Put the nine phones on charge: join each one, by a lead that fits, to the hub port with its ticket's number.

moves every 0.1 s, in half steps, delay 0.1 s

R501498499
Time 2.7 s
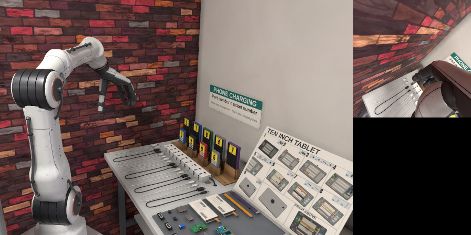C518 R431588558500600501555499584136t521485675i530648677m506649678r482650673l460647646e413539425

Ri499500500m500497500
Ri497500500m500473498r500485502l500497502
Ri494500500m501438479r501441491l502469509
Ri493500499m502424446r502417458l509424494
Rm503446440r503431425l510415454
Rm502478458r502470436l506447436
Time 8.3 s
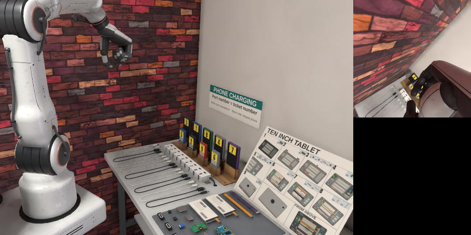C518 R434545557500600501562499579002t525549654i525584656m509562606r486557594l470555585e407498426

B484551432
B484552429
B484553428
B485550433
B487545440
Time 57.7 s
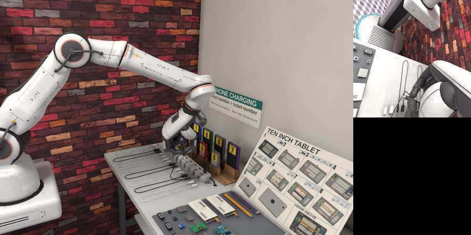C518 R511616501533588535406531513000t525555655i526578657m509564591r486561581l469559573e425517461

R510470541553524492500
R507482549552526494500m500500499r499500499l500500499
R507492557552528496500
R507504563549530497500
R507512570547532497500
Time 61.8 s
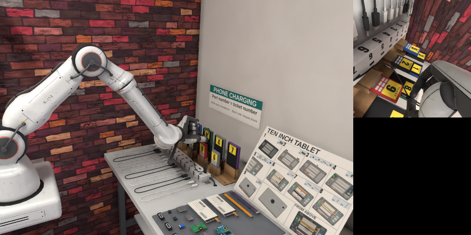C518 R537624561590525535464499593000t526555655i526578657m509565589r485561579l469560572e430527478

R498504499
R498504499
R499506497
Rt501508496i501492496
R499504497t502510495i502490495
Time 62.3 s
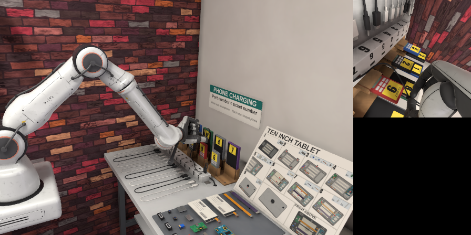C518 R537625561590524535464499593000t525555655i526579657m509565589r485561579l469560572e431528478

Rt502512494i502489494
Rt502513493i502488493
Rt502514493i502486493
Rt502515492i503486492
hold
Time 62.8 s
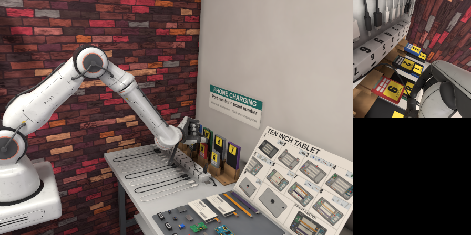C518 R537625561590524535464499593000t526555655i526578657m509565589r485561579l469560572e431528478

hold
R499496497
R499492497
Rt502513493i502487493
R499496496t501509496i501491496
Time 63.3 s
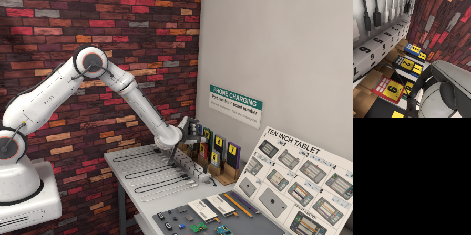C518 R537624561590525535464499593000t526555655i527578657m509565589r485561579l469560572e430527478

R499500496t501507497i501493497
R499502497
R500504500
R500504500
Rt501508496i501493496
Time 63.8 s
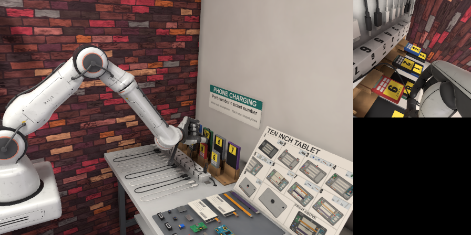C518 R538625561590524535464499593000t526555655i526578657m509565589r485561579l469560572e431528478

Rt502510495i501491495
Rt502511494i502490494
Rt502513493i502488493
Rt502514493i502487493
Rt503515492i503486492
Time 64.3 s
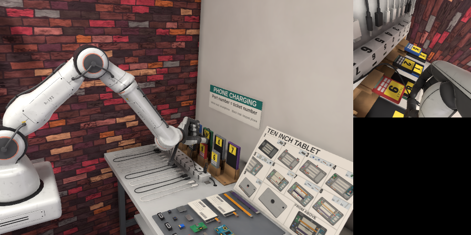C518 R538625561590525535464499593000t526555655i526578657m509565589r485561579l469560572e431528478

hold
Rt502517491i503485491
R499498497t504525485i504477484m500499501r500500501
R499494497t504528482i505474481
R498492499t504525484i505477484m500500499r500500499
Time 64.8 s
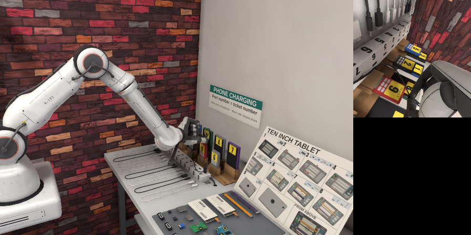C518 R538625561590525535464499593000t526555655i526578657m509564589r485561579l469560572e431528478

Rt503521487i504480487m500501497r500501497l500501498
Rt503517490i503484490
Rt502514493i502487493
Rm500500501l501500501
Rr500500501l501499501
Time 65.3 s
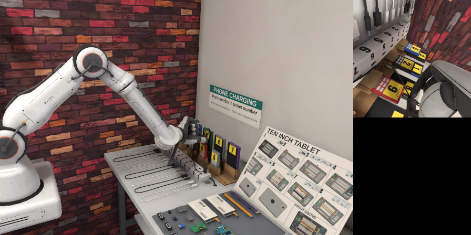C518 R538625561590525535464499593000t526555655i526578657m509565587r486562577l468560570e431528478

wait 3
R499498497
R499500497
R499502497
R499504497
R499504497
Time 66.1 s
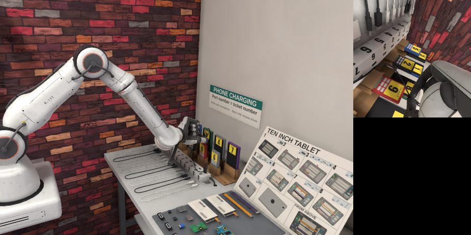C518 R538625561590525535464499593000t526555655i526578657m509565588r486562579l468560571e431528478

hold
Rt502516491i503485491m500499501r499500501l501500501
Rt503519489i504482489
Rt503522487i504480487m500500501
Rt504526484i505476484
R497498497t504528482i506474482
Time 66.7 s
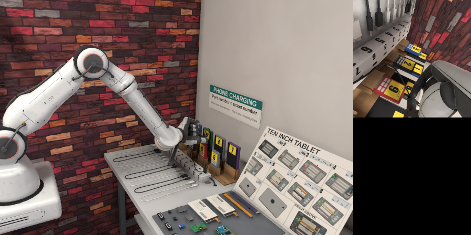C518 R538625561590524535464499593000t526555655i527578657m509564589r485562580l469560572e431528478

R497494497i505473481
R497492497i505474482r500500499
R496494494t504524485i505478485m500500499r500500498l500500499
Rt503520488i504481488m500501497r500501497l500501498
Rt502516491i503485491
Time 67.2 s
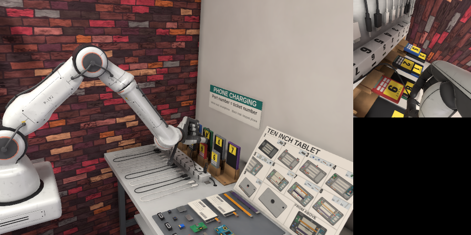C518 R537625560590525535464499593000t526555655i526578657m509564588r485562578l468560571e430527478

Rt502514493i503487493m500500499r500501499
Rm500499501r500500501l501499501
hold
hold
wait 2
R499500497i501487492m500500501r500500501l501500501
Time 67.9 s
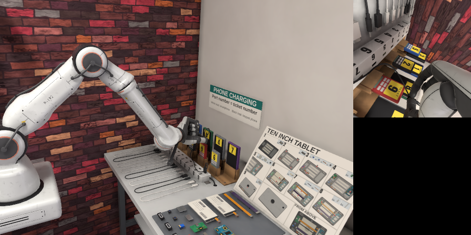C518 R537625561590525535464499593000t526555655i528578657m509564587r486562578l468560571e430527478

R499502497
R499504497
R499504497
hold
hold
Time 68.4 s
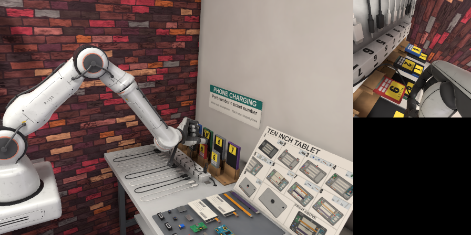C518 R537626560590524535464499593000t526555655i526578657m509564588r486562579l469560572e431528478

hold
R498498499
hold
R498500499
R496502499
R496504499
R498504499
R498508499t503517490i503484490m500500501
R496512499t504520488i504481488
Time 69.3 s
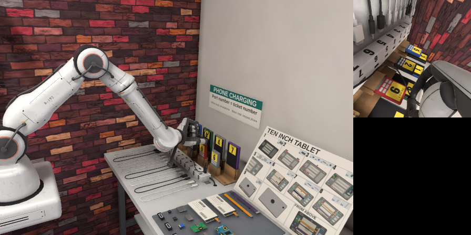C518 R537626561590524535464499593000t525555655i526578657m509564588r486562579l469560572e431528478

R496514499t504523486i504479486
R496512499t503526484i505475484
R496516499t504529482i506473482
R496518499t504530481i506472480
R496520499i507471479
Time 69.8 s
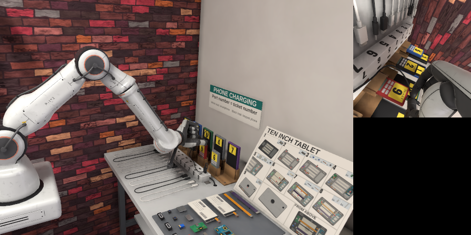C518 R537628561590524535464499593000t524556655i526578657m509564589r486562579l469560572e432530479

R496520499
R494524498
R494526498
hold
hold
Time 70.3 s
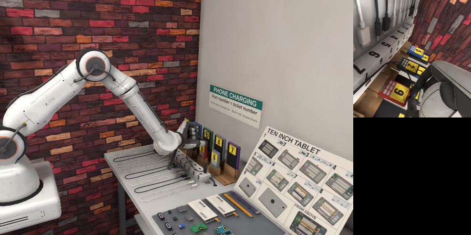C518 R537629561590523536464498593000t524556655i526578657m509564589r486562579l469560572e433531479

hold
R496512499
R498500499500500500500i506471480
R498498499t504521487i505479486m500500503r500499502l501499502
R498498499t501504495i501495494m500499506r500495505l502497507
Rt500492500i499507499m500498509r500498508l501497510
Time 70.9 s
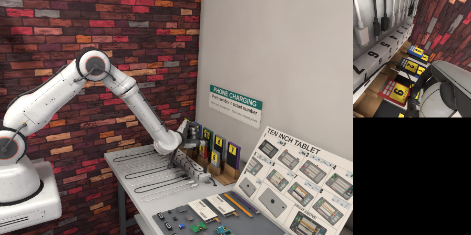C518 R537629561590524536464498593000t525555655i526578657m509564592r486560582l469558575e432530479

Rt500490500i499509499m499498512r500498506l501498508
Rt499489501i498510501l500499505
Rt500496500i499507501m500500506r500500503
Ri499505501r500500503l500500502
Ri500502501r500500503
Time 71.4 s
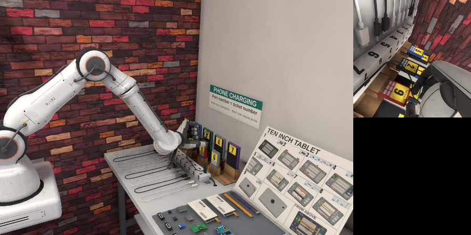C518 R537629561590524536464498593009t524545654i525589656m509562605r486558590l469555583e433530479

Ri500499500r500500503
Ri501497500
Ri500497500r500499502
hold
R495494496
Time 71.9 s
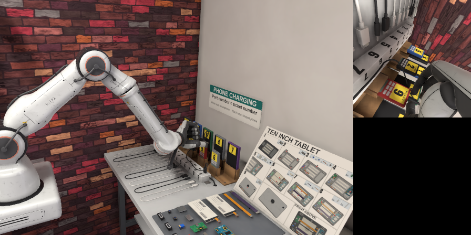C518 R537629561590524536464498593008t525546654i525588657m509562605r486557594l469556584e433530479

R477484488
R455474477501504503500
R446474459507516511500
R448478445514526521500
R457486440520536528500
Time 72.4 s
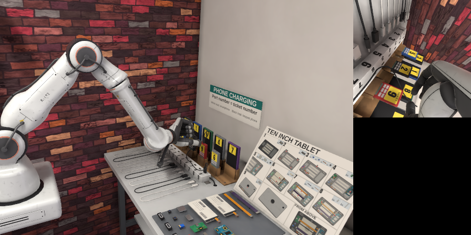C518 R528625554591528530471493595008t525546654i525588657m509562605r486557594l469556584e427523477

R464492442524540531500
R466500451525542531500
R465502453525544531500
R464502455526544530500
R464502457529544528500
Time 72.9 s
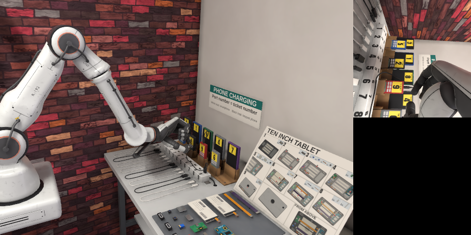C518 R518625539586550506512468594008t525546654i525588657m509562605r486557594l469556584e414513474

R463504458529544528500
R462504456529544526500
R462502456530544525500
R464504457532546523500
R467506460532546523500
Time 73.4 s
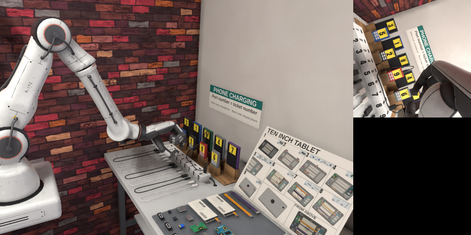C518 R506628526568573492559451564008t525546654i525588657m509562605r486557594l469556584e402507473

R471508461531546521500
R481510468532546519500
R490518473532546519500
R500522481532546519500
R509526484532546517500t500502501i501497500
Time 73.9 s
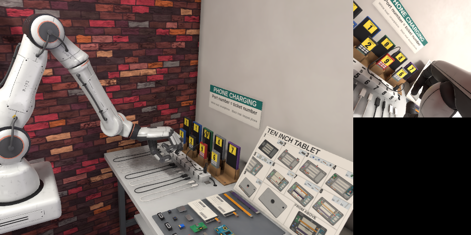C518 R501632518551585492584451522008t525546654i525588657m509562605r486557594l469556584e399506474

R514528490533546515500t500502499i501497498
R518528491532548512500t501511495i502488494m500500497r500501497l501500498
R517528493532548512500t500502500i500498500m499500500r499500500l501500500
R517530493534548511500t501507498i501493498m500500499r500500498l501500499
R517528493533546509500t499496503i499504503m500500502r500500502l500500501
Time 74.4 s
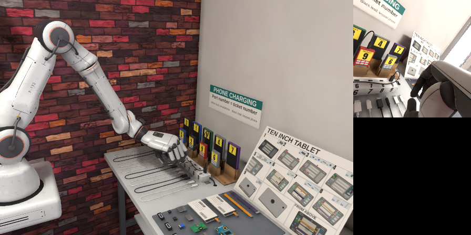C518 R505640516538593502589465470000t525552653i526581655m509562604r486557593l470556584e404510479

R517528493533546509500t499497502r500500501
R517526493533546509500
R517526493533546509500
R515526492531546508500
R515526492531546508500
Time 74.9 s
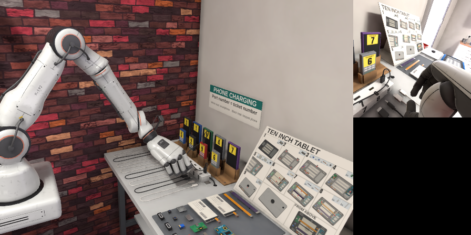C518 R510649515534592518564491424001t524550655i526583656m509562605r486557594l470556584e412516484

R513536494525538506500
R508544496520528504500
R503530497510514503500
R501508496502504501500
hold
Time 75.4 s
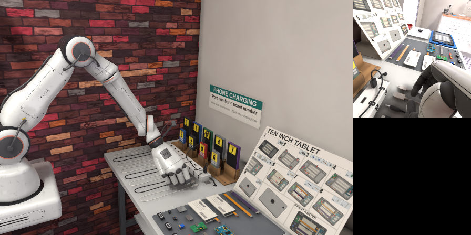C518 R512657515535590524546506411002t524550655i526583656m509562605r486557594l470556584e417521486

hold
R510510501500494500500
R520524502500490500500
R515526501500492500500
R504518499
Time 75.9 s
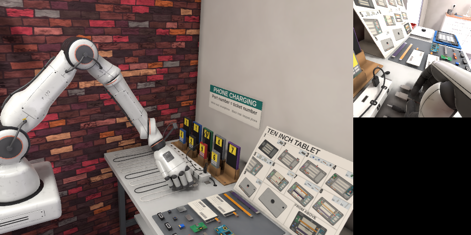C518 R515661516534590526550506413002t524550655i526583656m509562605r486557594l470556584e421523487

R499508497
hold
hold
Rt500504500i500498501
Rt500506500i500496501
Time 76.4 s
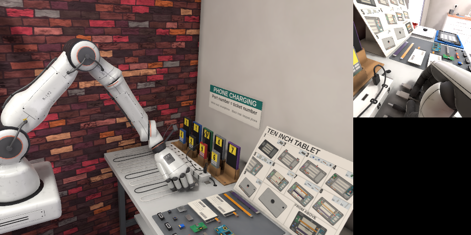C518 R515662516534590526550506414001t524550655i526583656m509562605r486557594l470556584e421524487

hold
Rt500504500i500495500
Rt500503500i501495500
Rt500504500i501495500
Rt500504500i500499500
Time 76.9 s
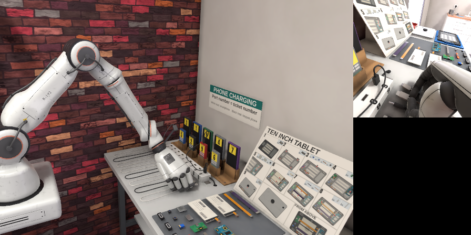C518 R515662516534590526550506414000t525557655i527577657m509561605r486557594l470556584e421524487

Rt500504498i500496498m500500499r500500499l500500499
Rt501504497i501494497m500500497r500500497l501500498
Rt500505497m500500496r500500496l501500497
Ri501494497m500500496r500501496l501501497
Rt501507497i501493497m500500496r500501497l500501497
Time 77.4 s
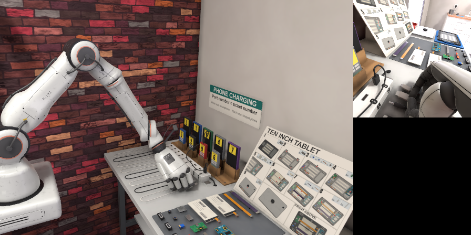C518 R515662516534590526550506414000t525557655i527576657m509562602r486557590l470556582e421524487

R498500499
R498492499t501508496i501492496m500500498r500501498l500500498
R498482499
R497466497t501509495i502491495m500501498r500501498l500500498
R499458497t501510495m500501497r500501497l500501498
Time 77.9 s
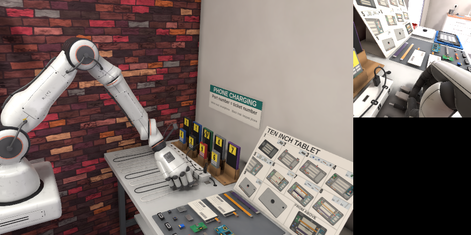C518 R515660516534590526550506414000t524557655i526576657m510562598r486558587l469557579e420523487

R500470500m500500496r500501496l501501497
Rt502511494i502490494m500500496r500501496l501501497
Rt501509495i501491495m500500496r499501496l500501497
R499498497m500501496l500501497
Rr499501497l500501498
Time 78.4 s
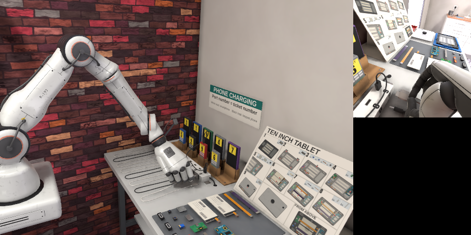C518 R515655516534590526550506414000t524557655i526576657m510563592r486560581l469559574e418520485

Rm500501498
hold
R484476491496494499500
R456436473491482495500
R437406462486476491500t502510495i502490495
R433398461487474489500t502512493i502488493r500501500
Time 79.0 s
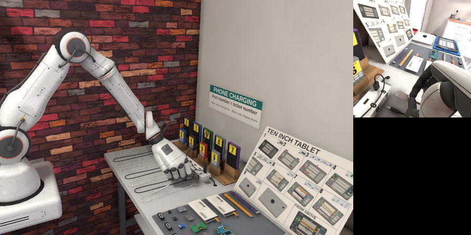C518 R511649513534591525555502417000t524557655i526576657m510564589r485560580l469559572e412515481

R440396466490476486500t502514492i503487492
R447390470493480483500t502516491i503485491
R456386475497484482500t503518490i504483490
R466384482502486482500t503519489i501483489
R475380487505488478500t504520489
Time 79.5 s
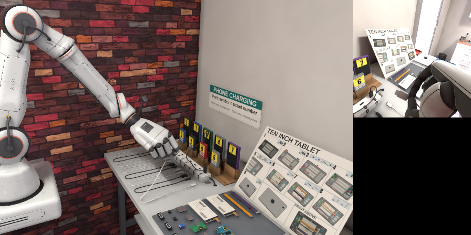C518 R496619505542587525570486430000t523557655i528575657m510564589r486561580l469559572e385500461

R480380491506490477500i504482489
R483378494504488474500t504520488
R489378496499484470500
R494378500492482468500
R496376505484480465500
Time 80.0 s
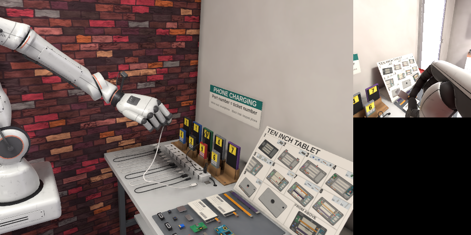C518 R491586503558575533573471438000t523557655i526575657m510564589r486561580l469559572e361499441

R501378509478478463500
R505386510471478461500
R505400510465480459500
R504418512461482460500
R503436511457484463500
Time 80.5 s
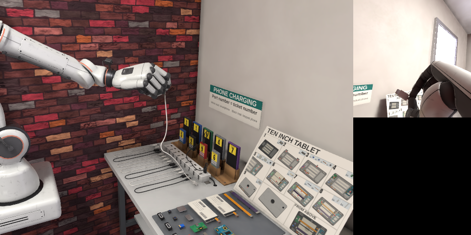C518 R492555505574560530567435464000t523557655i526575657m510564589r486561580l469559572e349502431

R503446509457486465500
R503456509454486466500
R501464509452486467500
R501470509452488467500
R501476509454490468500
